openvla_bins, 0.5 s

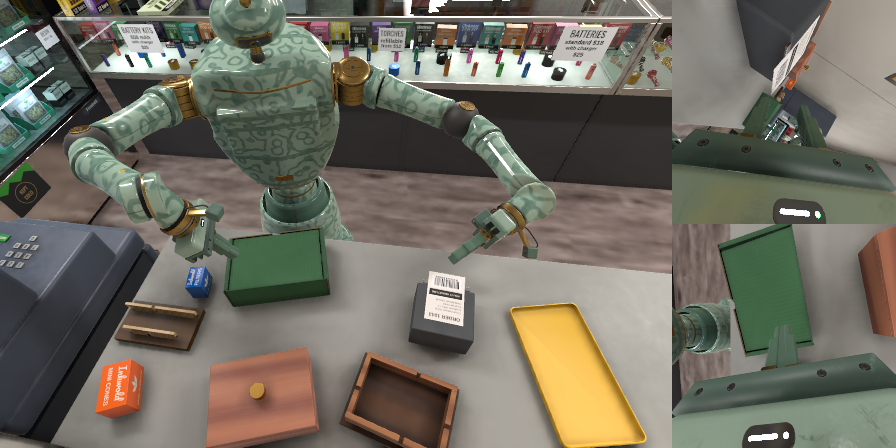R -221 59 741, 47 50 73, 11 79 -61, 0. L 261 69 760, -82 58 -2, -17 -26 -95, 39. Base. Camera 1601, -6 -63 -78

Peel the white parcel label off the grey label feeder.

128 128 128 128 128 128 0 112 155 137 111 124 131 90 128 128 128
